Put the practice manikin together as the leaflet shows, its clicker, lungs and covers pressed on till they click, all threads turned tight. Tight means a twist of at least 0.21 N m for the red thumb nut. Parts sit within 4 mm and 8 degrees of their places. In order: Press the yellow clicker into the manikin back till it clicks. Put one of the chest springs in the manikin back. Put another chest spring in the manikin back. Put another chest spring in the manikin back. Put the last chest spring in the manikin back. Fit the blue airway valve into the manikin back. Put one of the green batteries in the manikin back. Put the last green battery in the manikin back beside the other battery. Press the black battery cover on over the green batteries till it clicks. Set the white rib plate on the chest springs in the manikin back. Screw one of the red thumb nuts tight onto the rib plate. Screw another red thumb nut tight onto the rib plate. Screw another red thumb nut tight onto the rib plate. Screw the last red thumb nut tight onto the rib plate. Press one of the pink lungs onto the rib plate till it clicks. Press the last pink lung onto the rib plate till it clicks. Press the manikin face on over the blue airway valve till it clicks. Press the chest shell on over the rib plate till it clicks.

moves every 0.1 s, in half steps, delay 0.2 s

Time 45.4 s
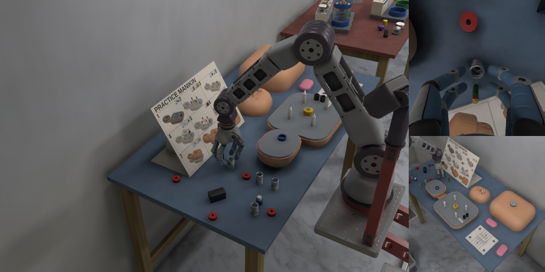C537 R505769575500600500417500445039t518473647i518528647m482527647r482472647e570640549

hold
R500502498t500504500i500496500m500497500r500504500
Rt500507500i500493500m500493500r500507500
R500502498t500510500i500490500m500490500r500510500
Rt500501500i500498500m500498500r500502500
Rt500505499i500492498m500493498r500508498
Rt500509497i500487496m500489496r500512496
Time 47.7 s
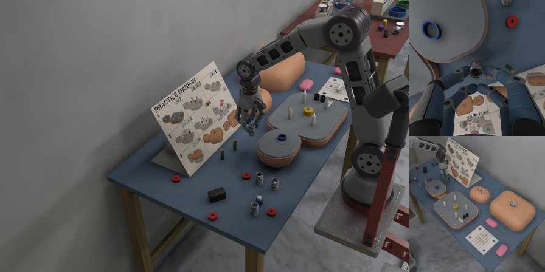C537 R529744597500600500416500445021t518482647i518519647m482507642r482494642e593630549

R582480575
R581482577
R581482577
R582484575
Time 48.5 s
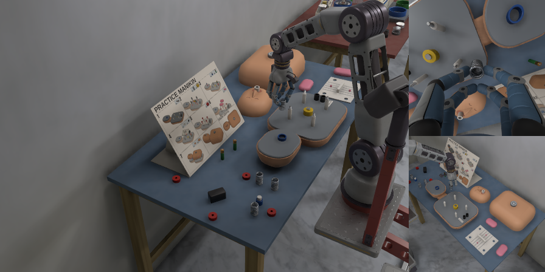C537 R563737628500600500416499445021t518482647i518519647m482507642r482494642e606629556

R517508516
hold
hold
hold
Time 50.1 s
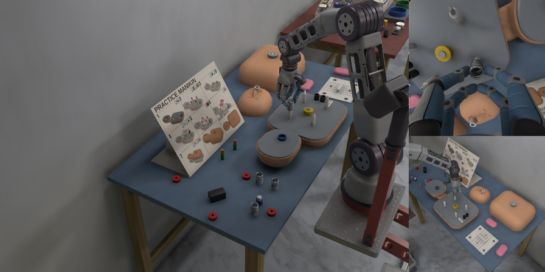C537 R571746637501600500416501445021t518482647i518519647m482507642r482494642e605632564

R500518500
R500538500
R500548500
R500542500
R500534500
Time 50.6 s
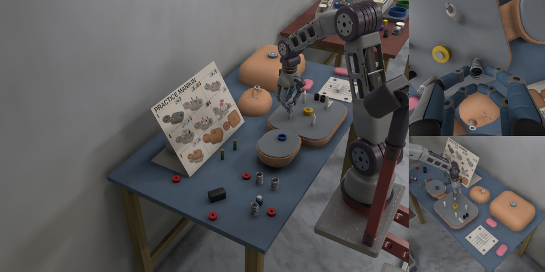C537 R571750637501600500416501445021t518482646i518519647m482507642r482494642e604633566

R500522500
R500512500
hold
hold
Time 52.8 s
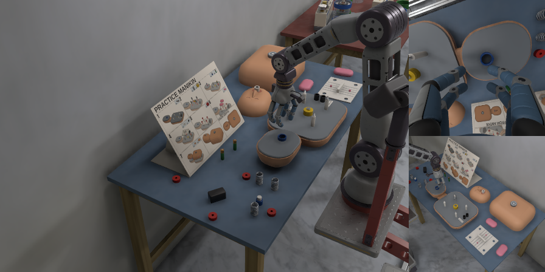C537 R558741595501600501427501432039t518473647i518527647m482527646r482474646e612625539

R467510399498488502500
R469510397498488502500
R467512397500486502500
R469516399500486502500
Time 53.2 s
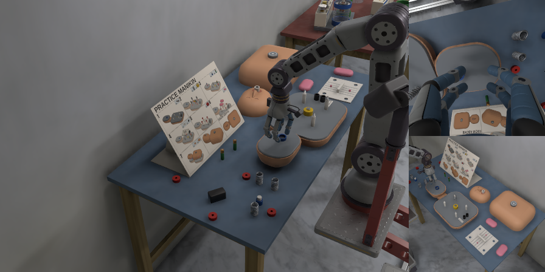C537 R551743574501600501433501426039t518473647i518527647m482527646r482473646e615624533

R468526403498486502500
R469536407498488502500
R473552418498490502500
R479562436498492500500
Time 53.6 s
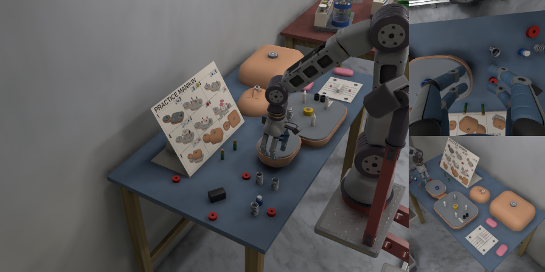C537 R545747554500600501440501420039t518473647i518527647m482527646r482473646e616624530

R488560463
R493546484
R499524496
R500510500
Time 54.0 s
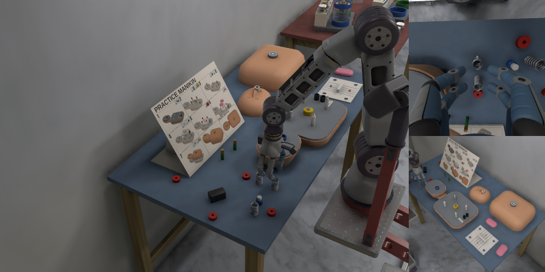C537 R542759542501600501444501417039t518473647i518527647m482527646r482473646e605625530

R500500500500500502500
hold
hold
hold
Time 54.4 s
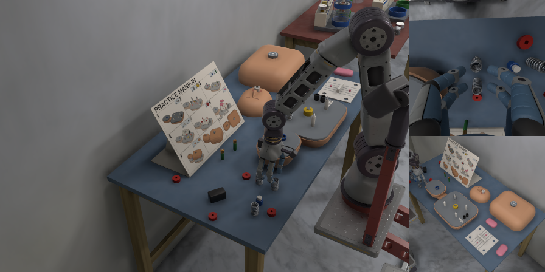C537 R542761542500600500444500417039t518473647i518527647m482527646r482473646e602625531

hold
R500520502
R497538503
R497542503
R500530500
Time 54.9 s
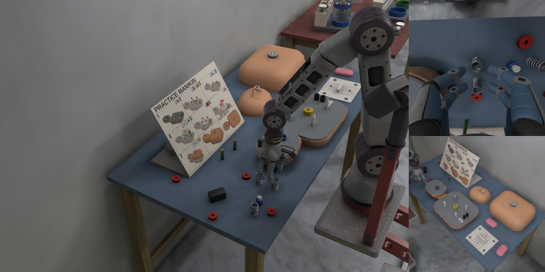C537 R542762542500600500444500417039t518473647i518527647m482527646r482473646e602626531

R500518500
hold
hold
hold
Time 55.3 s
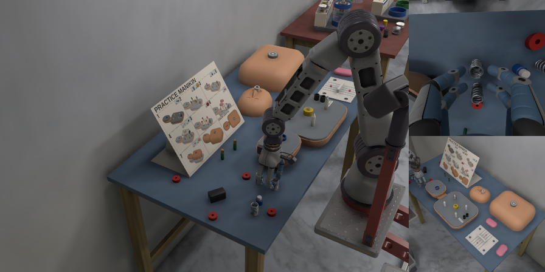C537 R541769542500600500444500417039t518473647i518527647m482527646r482473646e595627532

hold
R500502500t500504500i500496500m500498501r500503501
Rt500508500i500492500m500494501r500506501
Rt500511500i500489500m500491500r500510500
Rt500506500i500494500m500494500r500506500
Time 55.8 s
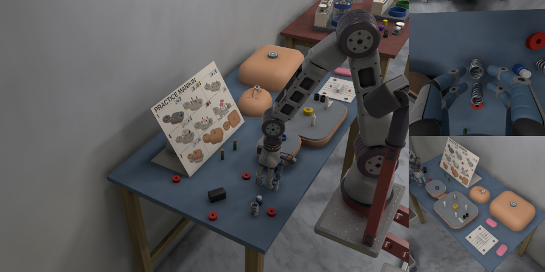C537 R541769542500600500444500417035t518475647i518526647m482526647r482474647e594627532

Ri500494500m500494500r500506500
Rt500503499i500496499m500498500r500502500
Rt500508497i500490496m500493497r500508497
Rt500512496i500484494m500488495r500513495
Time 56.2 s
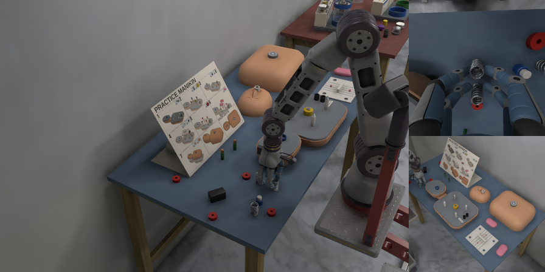C537 R541769542500600500444500417024t518480647i518520648m482518647r482482647e594628532

R500492500t500514494i500481492m500485493r500515493
R500480500m500490496
R502456500t500514495i500481493m500494498r500506498
R505438505
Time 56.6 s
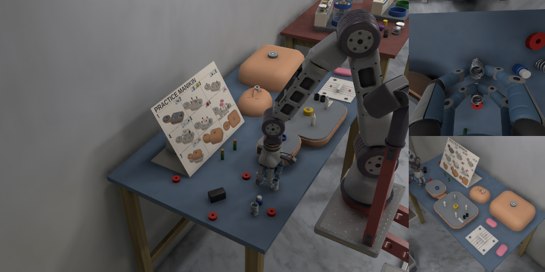C537 R541768542500600500444500417021t518482647i518519647m482507642r482494642e595627532

R516420522
R527414545
R543424567
R553444583
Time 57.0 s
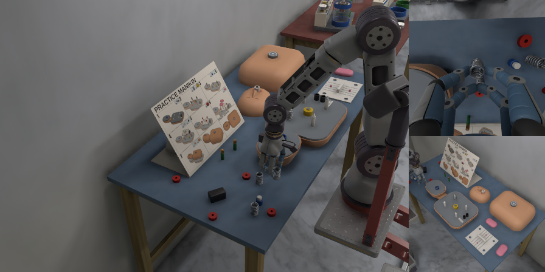C537 R543755545500600500444500417021t518483647i518519647m482507643r482494643e607625530

R560464593
R561474597
R563482598
R562486600
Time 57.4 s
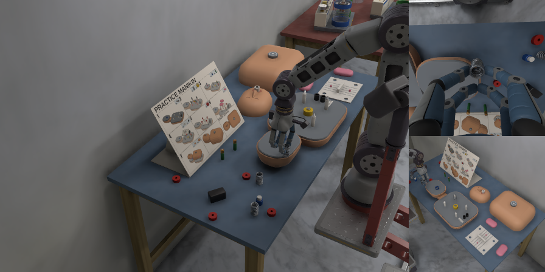C537 R554744562499600499444499417021t518483647i518519647m482507643r482494643e621623528

R562486600
R562486600
R564486600503500497500
R564488600
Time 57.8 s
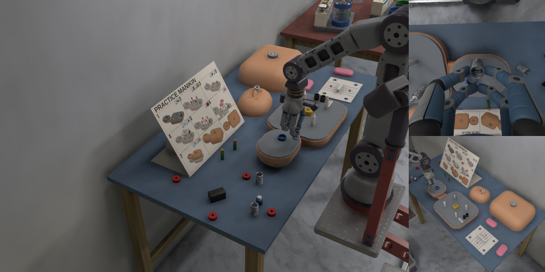C537 R567740582499600499444499417021t518483647i518519647m482507643r482494643e623623527

R564488600
R562490600500500498500
R561494597
R556498590
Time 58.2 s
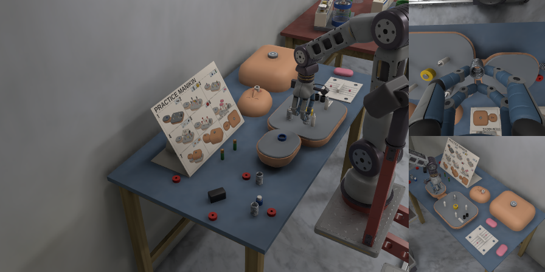C537 R580737602500600500444499417021t518483647i518519647m482507643r482494643e621623531

R542506569
R527514547
R513512523
hold
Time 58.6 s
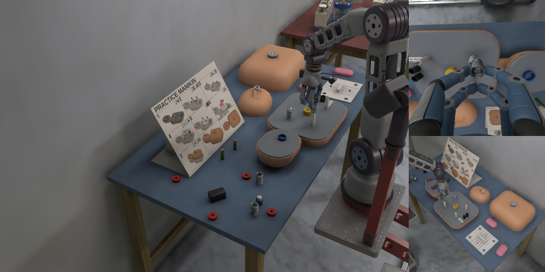C537 R590737619500600499444499417021t518483647i518519647m482507643r482494643e618624541

hold
hold
hold
R498504502502500500500
R497510503
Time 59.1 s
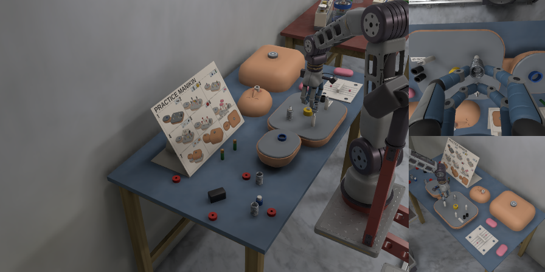C537 R591739620500600500444500417021t518483647i518519647m482507643r482494643e617625544

R497522503502500502500
R500530502
R500530500
R500524500
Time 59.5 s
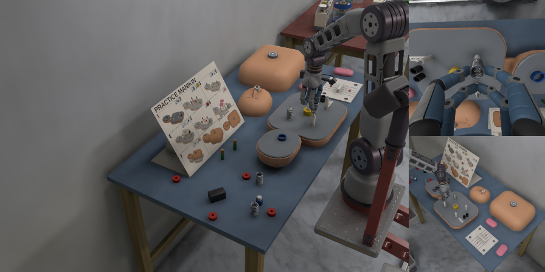C537 R590741621499600501444500417021t518483647i518519647m482507643r482494643e617625545

R500514500
hold
hold
hold
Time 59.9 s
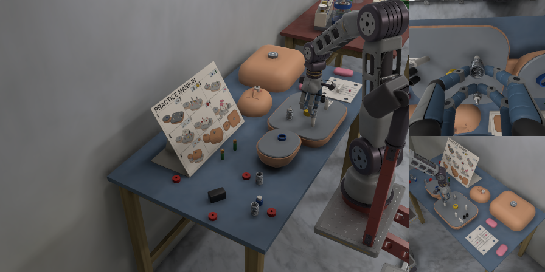C537 R590746621499600501444500417021t518483647i518519647m482507643r482494643e616626548

R500518500
R500538500
R500548500
R500542500
R498532500
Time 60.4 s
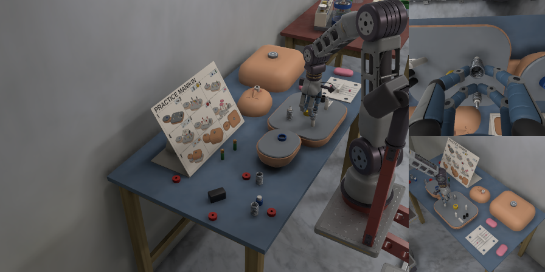C537 R590750621499600501444500417021t518483647i518519647m482507643r482494643e615626550

R500522500
R500510500
R500504500
hold
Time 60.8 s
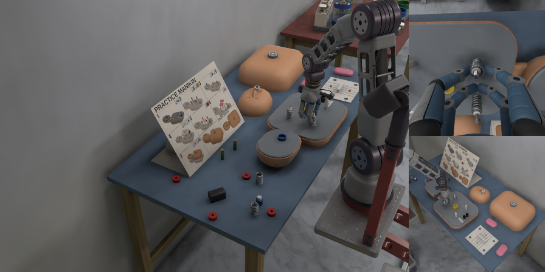C537 R590757621499600501444500417021t518483647i518519647m482507643r482494643e614628555

hold
R500498500t500510496i500485495m500496498r500503498
Rt500503499i500495499m500499500r500501500
R500496500t500499500i500501500m500501500r500499500
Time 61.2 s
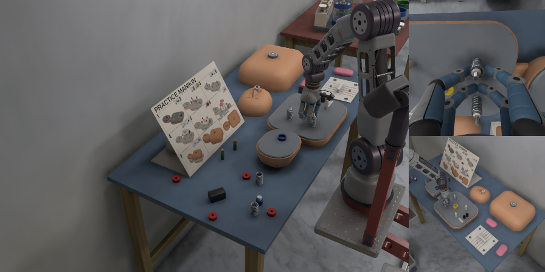C537 R590757621499600501444500417021t518483647i518519647m482507643r482494643e613628556

R500494500
R500476500m500501500r500499500
R498454498t500499500i500500499m500501500r500499500
R490428488500504500500t500497500i500503500m500503500r500497500
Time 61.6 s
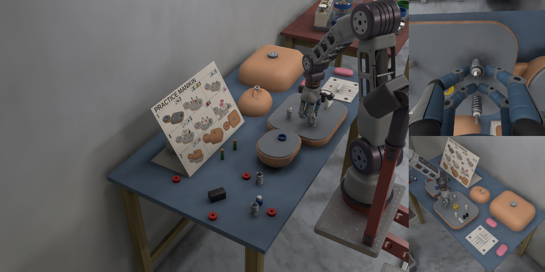C537 R590756621499600501444500417024t518481647i518521647m482508643r482493643e614628555

R477418473500512500500t500493500i500506500m500510502r500489502
R459426452502524500500t500492500i500509500m500515503r500483503
R445446433502534500500i500506500m500515503r500484503
R434472420502540500500t500498500i500502500r500489502
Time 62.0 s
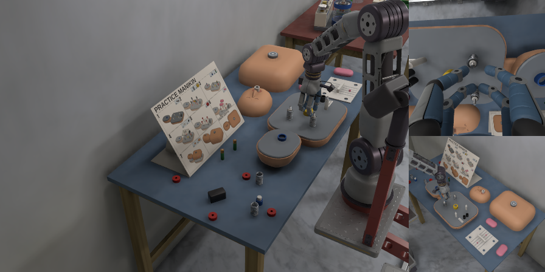C537 R588744619499600501441501419029t518478647i518523647m482511643r482490643e616625545

R430490417502540500500m500506501r500494501
R429506415502542500500
R429512415502542502500
R427518414502542502500
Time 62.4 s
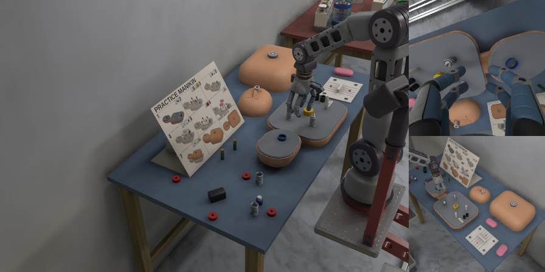C537 R576736604500600504422503437040t518472647i518528647m482525646r482474646e620624533

R426518416503542505500r500499500
R426518416503544505500
R429516415501544504500m500501500
R427520414501542504500
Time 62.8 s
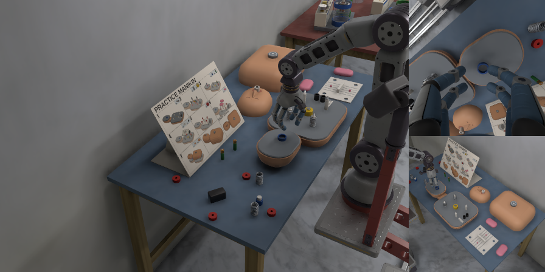C537 R561739586501600506407503463039t518473647i518528647m482527646r482473647e620623530

R428524417501542504500
R430534419501542504500
R433544424501542504500
R441558434501536504500
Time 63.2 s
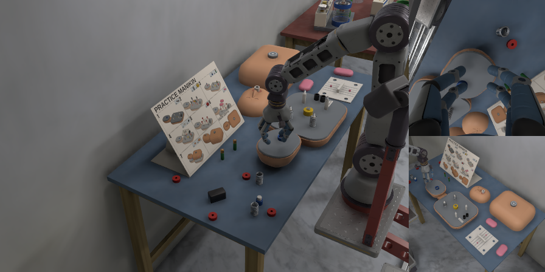C537 R546743569502600508400502492039t518473647i518528647m482527646r482473647e615624531

R452568447502528502500
R472564467500516502500
R487548485500506502500
R497526497
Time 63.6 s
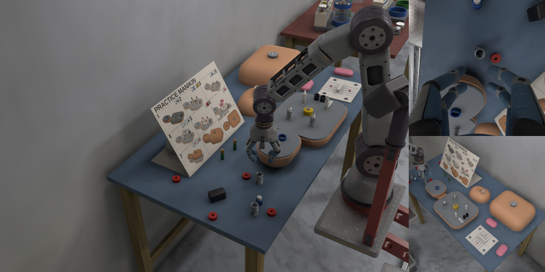C537 R535754555503599510401501517039t518473647i518528647m482528646r482473647e601626532

hold
hold
hold
hold
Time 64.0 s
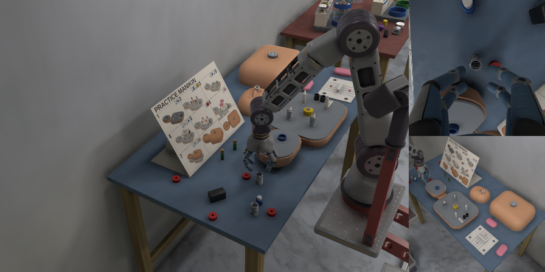C537 R533760553502599510402500520039t518473647i518528647m482528646r482473647e595627533

R502518498
R502536498
R502542498
R500532498
hold
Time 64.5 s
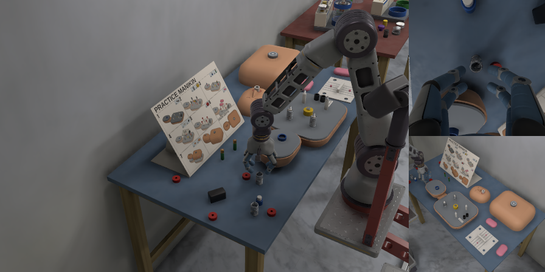C537 R533764553502599510402500520039t518473647i518528647m482528646r482473647e592628534

R500506500
hold
hold
R500500500
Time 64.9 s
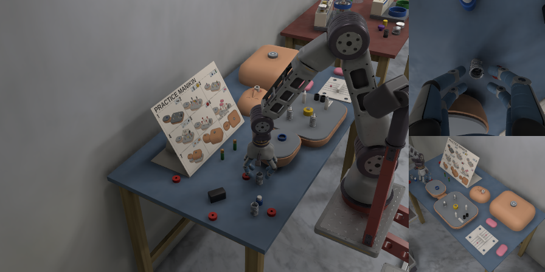C537 R533768553502599510402500520039t518473647i518528647m482528646r482473647e589629534

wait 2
R500502500t500505499i500496499m500497500r500504500
Rt500508499i500492499m500493500r500507500
R500502500t500511500i500489500m500490500r500510500
Rt500505500i500490500m500490500r500505500
Rt500505500i500496500m500495500r500505500
Rt500502499i500498499r500502500
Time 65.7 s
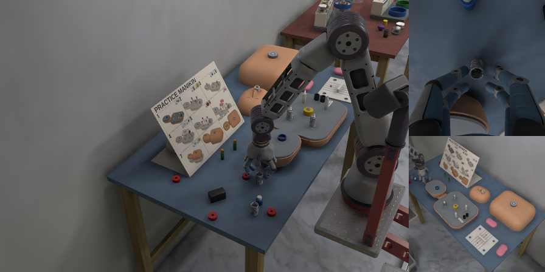C537 R533768553502599510402500520026t518480646i518522646m482522646r482478647e588630534

Rt500507498i500492497m500496498r500507498
Rt500510496i500485495m500489496r500512495
R500492500t500513495i500481493m500486494r500515494
R500482500
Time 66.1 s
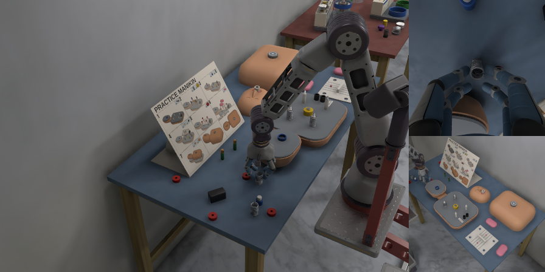C537 R533768553502599510402500520023t519481647i518520647m482517646r482483646e588630534

R500460502t500513495i500481493
R502442502
R510418512500502500500
R522408523
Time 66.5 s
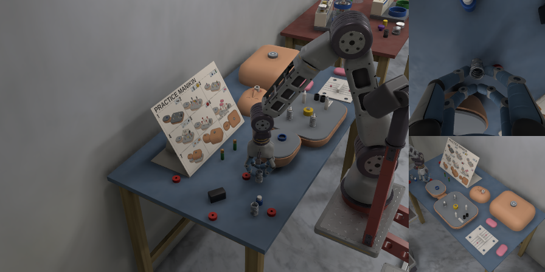C537 R533765553502599510402500520021t519482647i518519647m482507642r482494642e592628534

R538412543
R550428560
R563448575
R568464580
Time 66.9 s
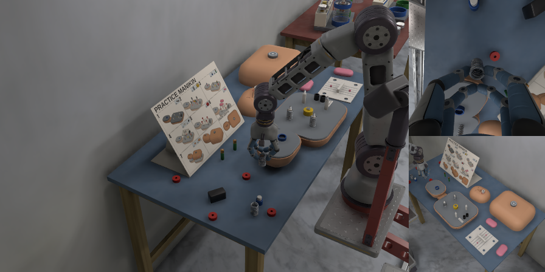C537 R537747557502600510402500520021t519482647i518519647m482507642r482494642e608625531

R572480583
R571486585
R573490586
R573492586
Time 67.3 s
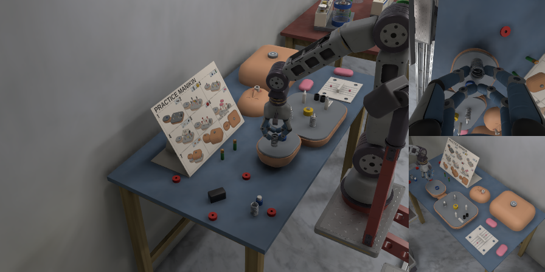C537 R551739573501600509402500520021t519482647i518519647m482507642r482494642e619623529

R573492588
R573492588
R573492588503500497500
R573492588
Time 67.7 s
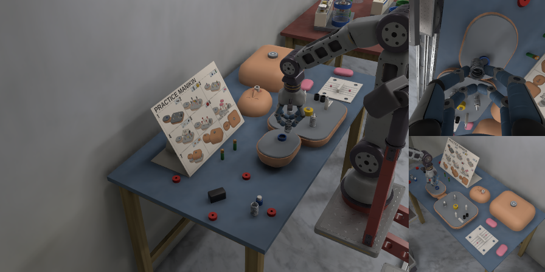C537 R565737591501600509402499520021t519482647i518519647m482507642r482494642e622623528

R573492588
R573492588
R573494588
R573492588
